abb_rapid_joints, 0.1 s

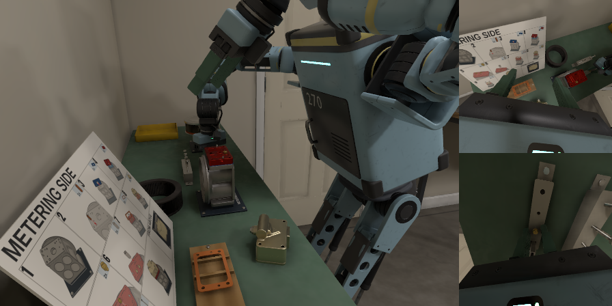R joints 113 43 -123 113 -98 62 -42, 413 -217 866, 0 -1 -100, 92 39 0, 22. L joints 136 72 -92 120 -82 68 19, 471 275 1217, 55 -35 -76, -54 -84 0, 75. Torso joints 473. Base. Camera 535 779 1276, -18 -92 -35, -98 20 -3
T_ROB_R: MoveAbsJ [113.5,42.8,-123.4,113.4,-98.3,61.8,-41.6], vmax, fine, tool0;
T_ROB_R: g_MoveTo 22.5;
T_ROB_L: MoveAbsJ [136.3,71.6,-92.2,120.4,-82.1,68.4,19.3], vmax, fine, tool0;
T_ROB_L: g_MoveTo 74.6;
Set_torso [473.3];
Set_base [0.0,0.0,0.0];

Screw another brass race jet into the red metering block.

T_ROB_R: g_MoveTo 0.5;
Set_base [0.1,-0.1,0.0];
